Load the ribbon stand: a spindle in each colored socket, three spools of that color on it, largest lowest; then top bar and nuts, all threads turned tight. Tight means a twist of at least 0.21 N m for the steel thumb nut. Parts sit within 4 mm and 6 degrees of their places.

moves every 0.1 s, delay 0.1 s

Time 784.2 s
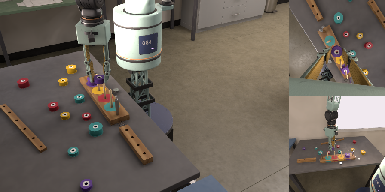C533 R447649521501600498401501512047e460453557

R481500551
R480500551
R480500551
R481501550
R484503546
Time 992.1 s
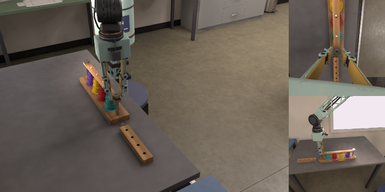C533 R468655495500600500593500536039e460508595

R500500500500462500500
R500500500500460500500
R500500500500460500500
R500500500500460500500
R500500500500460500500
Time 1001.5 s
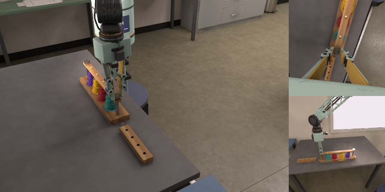C533 R468655495500600500587500550027e460508594

R500499500500520500500
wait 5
R499498500
hold
hold
R500498500500500500512
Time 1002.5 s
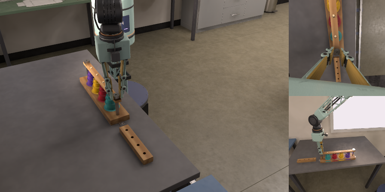C533 R468655495500600500596500527027e460508594

hold
hold
hold
hold
hold
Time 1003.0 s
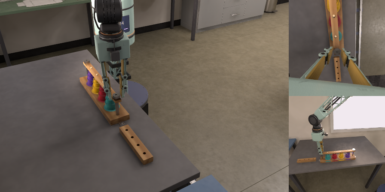C533 R468655495500600500596500527039e460508594

R500500500500498500500
R500500500500491500500
R500501500500482500500
R500501500500471500500
R500501500500463500500
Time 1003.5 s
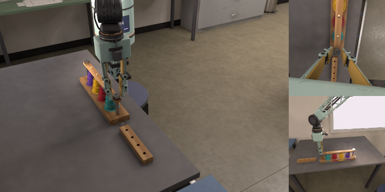C533 R468655495500600500589500545039e460508594

R500500500500460500500
R500500500500460500500
R500500500500460500500
R500500500500460500500
R500499500500460500500
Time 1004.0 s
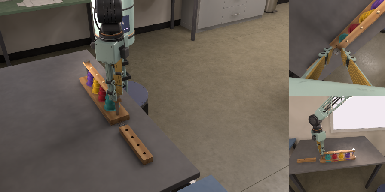C533 R468655495500600500534500594039e460508594

R500499500500460500500
R500500500500460500500
R500500500500461500500
R500500500501461500500
R500500500500460500500
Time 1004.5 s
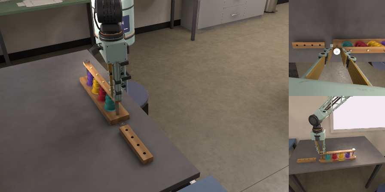C533 R468655495500600500453500588039e460508595

R500501500500460500500
R499500501500460500500
R500500500500460500500
R500500500500460500500
R500500500500461500500
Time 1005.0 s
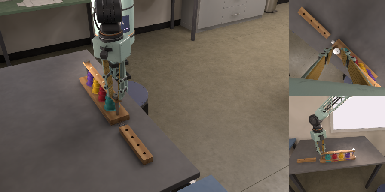C533 R468655495500600500407500538039e460508595

R500500500500461500500
R500500500500460500500
R500500500500460500500
R500500500500460500500
R500500500500460500500
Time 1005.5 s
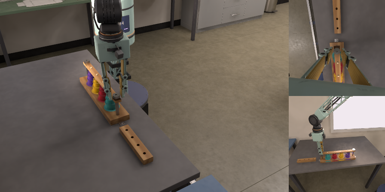C533 R468655495500600500407500463039e460508595

R500500500500460500500
R500500500500460500500
R500500500500461500500
R500500500500461500500
R500500500500460500500
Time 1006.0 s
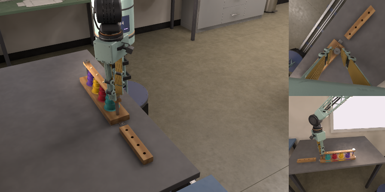C533 R468655495500600500458500409039e460508594

R500500500499460500500
R500500500499460500500
R500499500500460500500
R500500500500461500500
R500500500500461500500
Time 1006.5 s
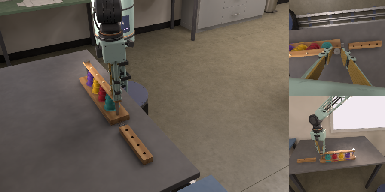C533 R468655495500600500533500406039e460508595

R500500500500460500500
R500500500500460500500
R500500500500464500500
R500500500500479500500
hold
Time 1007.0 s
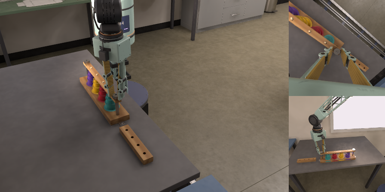C533 R468655495500600500586500449039e460508595

R500500500500500500500
hold
R500500500500500500461
hold
hold
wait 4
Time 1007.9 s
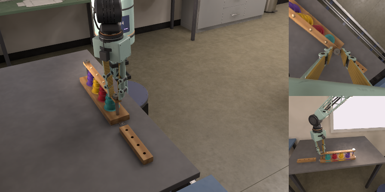C533 R468655495500600500587500451035e460508594

hold
R499500500
hold
R499500500500502500500
R499500500500509500500
R499500500500517500500
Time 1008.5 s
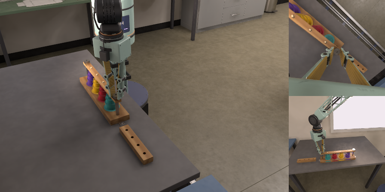C533 R468655495500600500586500448027e460508594

R499500500500528500500
R499500500500537500500
R499500500500540500500
R499500500500540500500
R499500500500540500500
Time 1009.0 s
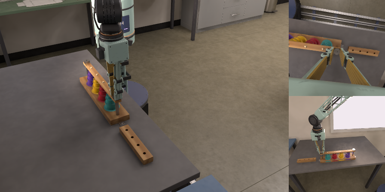C533 R468655495500600500541500409027e460508594

R499500500500541500500
R499500500500541500500
R499500500500541500500
R499499501500540500500
R499499501500540500500
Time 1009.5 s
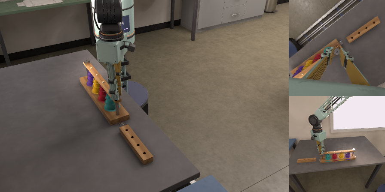C533 R468655494500600500466500406027e460508595

R499499501500541500500
R499499501500541500500
R499499501500541500500
R499499501500540500500
R499499501501540500500
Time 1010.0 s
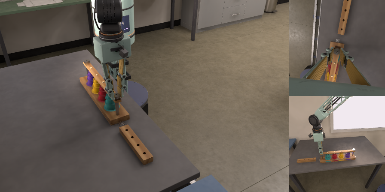C533 R468655494500600499410500455027e460508595

R499499501501541500500
R499499501500541500500
R499499501500540500500
R499499501500540500500
R499499501501539500500
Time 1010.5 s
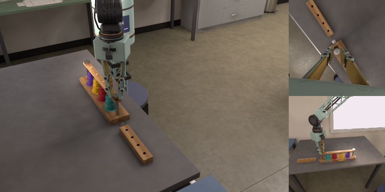C533 R468655494500600499404500529027e460508595

R500499501501533500500
R500499501500526500500
R500499501500524500500
R499499501500524500500
R499499501500523500500
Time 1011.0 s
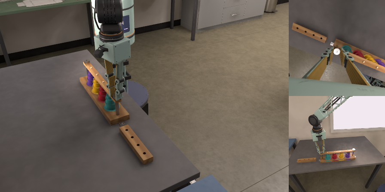C533 R468655494500600500434500575027e460508594

R500499501500523500500
R500499501500523500500
R500499501500523500500
R500499501500524500500
R500499501500525500500
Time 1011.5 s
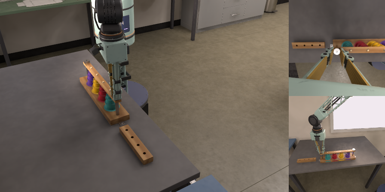C533 R468655494499600500471500596028e461508594

R499499500500525500500
R499499500500524500500
R500500501500524500500
R500500501500524500500
R500500500500523500500
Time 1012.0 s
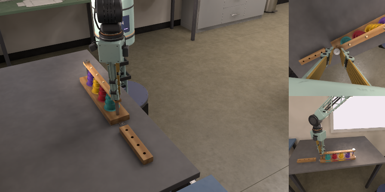C533 R468655495500600500516500599030e460508595

R500500500501520499500
R500500500500512500500
R500500500500504500500
hold
hold
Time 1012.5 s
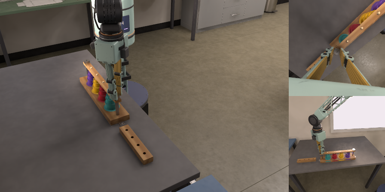C533 R468655495500600500539500592027e460508594

R500500500500501500500
R500500500500504500500
hold
R500500500500502500500
hold
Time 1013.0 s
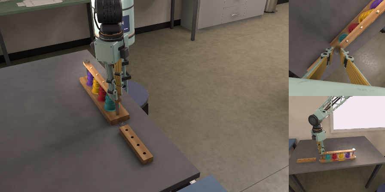C533 R468655495500600500542500591027e460508594

hold
R500500500500502500500
hold
hold
hold
R500500500500502500500
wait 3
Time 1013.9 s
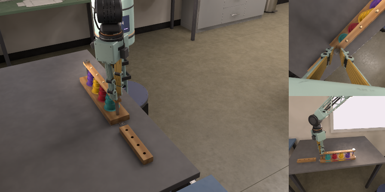C533 R468655495500600500544500590027e460508594

R500500500500502500500
hold
hold
R500500500500502500500
hold
hold
R500500500500502500500
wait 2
R500500500500502500500
hold
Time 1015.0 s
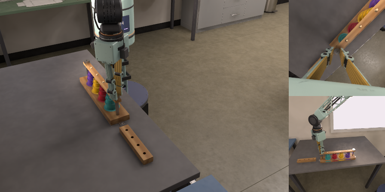C533 R468655495500600500545500589027e460508594

R500500500500502500500
hold
R500500500500502500500
hold
R500500500500502500500
R500500500500503500500
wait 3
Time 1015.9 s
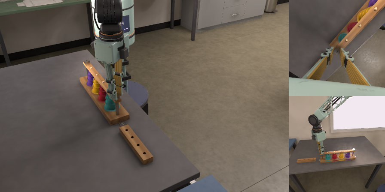C533 R468655495500600500547500588027e460508594

hold
R500500500500502500500
hold
hold
R500500500500502500500
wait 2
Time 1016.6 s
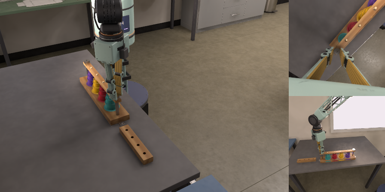C533 R468655495500600500548500587028e460508594

R500500500500502500500
hold
hold
R500500500500502500500
hold
hold
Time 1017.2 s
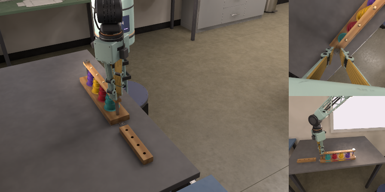C533 R468655495500600500550500587028e460508594

hold
R500500500500502500500
hold
hold
R500500500500502500500
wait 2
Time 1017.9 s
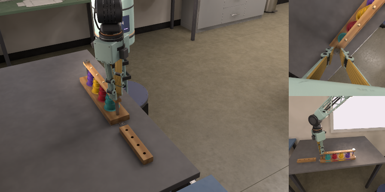C533 R468655495500600500551500586028e460508594

R500500500500502500500
hold
hold
R500500500500502500500
hold
hold
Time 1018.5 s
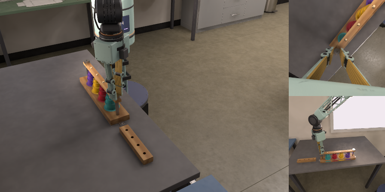C533 R468655495500600500552500585028e460508594

hold
hold
hold
hold
R500501500
hold
hold
R500501500500501500532
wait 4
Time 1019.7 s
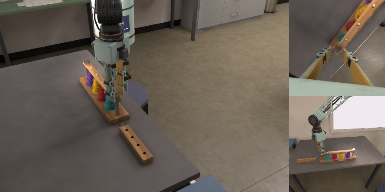C533 R468655495500600500553500585057e460509594

hold
R500495500
R500486500
R500473499
R500461498
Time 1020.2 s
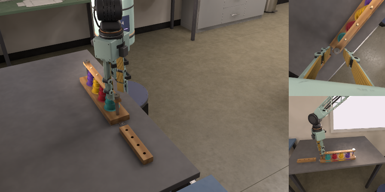C533 R468650494500600500553500585060e460505596

R500454495
R501452491
R501454488
R501455487
R501460489
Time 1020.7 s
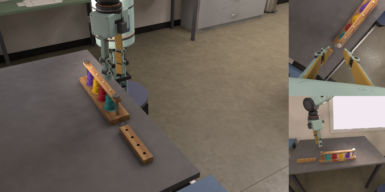C533 R468624489500600500553500585060e460497600

R501470492
R501483495
hold
R500500499
hold
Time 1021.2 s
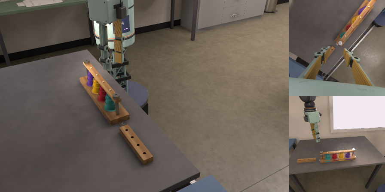C533 R469615487500600500553500585060e460497600

hold
hold
hold
hold
hold
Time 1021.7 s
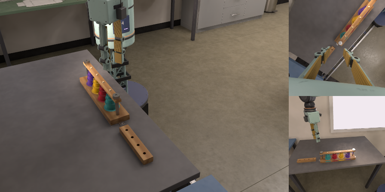C533 R469615487500600500553500585060e460497600

hold
hold
hold
hold
hold
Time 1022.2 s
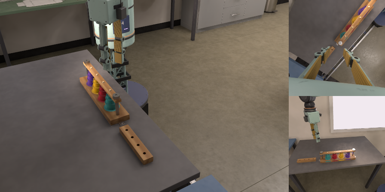C533 R469615487500600500553500585060e460497600

done
